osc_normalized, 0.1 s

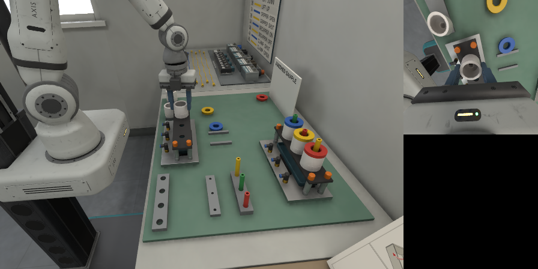R 379 127 938, 1 0 -100, 98 -19 0, 47. Base. Camera 416 -538 1302, 4 80 -59, 100 -7 -3

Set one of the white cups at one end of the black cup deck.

[0.000, 0.000, -0.005, 0.000, 0.000, 0.000, 0.23, 0.000, 0.000, 0.000]
